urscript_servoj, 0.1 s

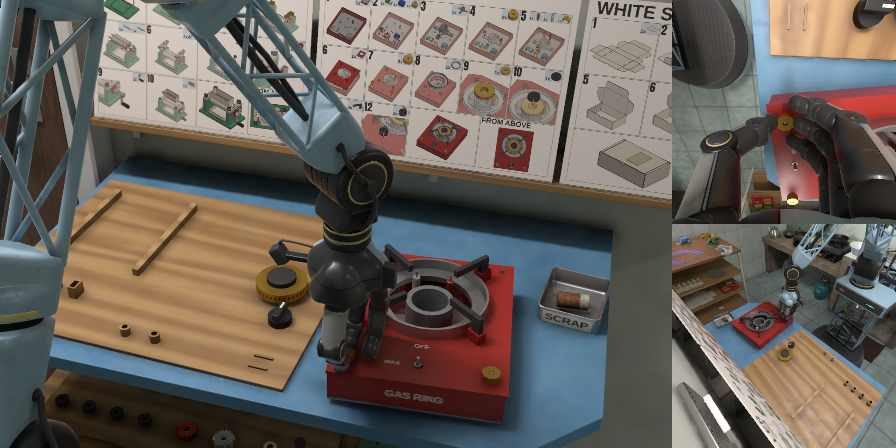R joints -10 26 -29 125 23 34 -38, 558 -134 87, -1 0 -100, 100 4 -1, 18, tips 0 -20 175, 30 14 176, 0 22 178, -30 14 176. Torso joints 473. Camera -261 -446 857, 78 31 -55, 37 -93 0
servoj([-0.1714, 0.4576, -0.5093, 2.1796, 0.3929, 0.5975, -0.6630])
rq_move(224)
set_thumb([0.000, -0.020, 0.175])
set_index([0.030, 0.014, 0.176])
set_middle([0.000, 0.022, 0.178])
set_ring([-0.030, 0.014, 0.176])
set_torso([0.473])

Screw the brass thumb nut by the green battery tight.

servoj([-0.2614, 0.4844, -0.6172, 2.1785, 0.4871, 0.6198, -0.2756])
rq_move(249)
set_thumb([0.000, -0.012, 0.172])
set_middle([0.000, 0.013, 0.176])
